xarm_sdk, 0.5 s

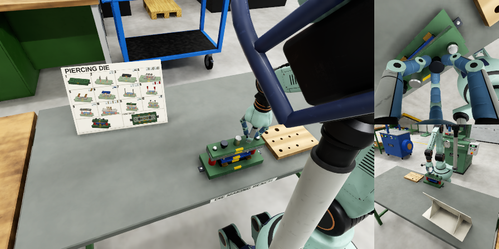R 291 32 148, 1 0 -100, -95 -32 -1, 23, tips 0 -19 146, 17 8 146, -19 8 146. Base. Camera -116 460 759, 64 -25 -73, -34 -94 3
arm.set_servo_cartesian([291.3, 32.1, 148.3, -179.1, 0.0, -71.4])
arm.set_gripper_position(136)
arm.move_thumb(0.0, -19.0, 145.8)
arm.move_index(17.0, 7.5, 145.5)
arm.move_middle(-19.0, 8.0, 146.0)
base.move(0.0, 0.0, 0.0)

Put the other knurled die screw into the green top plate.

arm.set_servo_cartesian([291.3, 33.1, 157.2, -179.6, -0.1, -23.6])
arm.set_gripper_position(161)
arm.move_thumb(0.0, -20.6, 145.9)
arm.move_index(18.4, 8.3, 145.5)
arm.move_middle(-20.7, 8.8, 146.0)
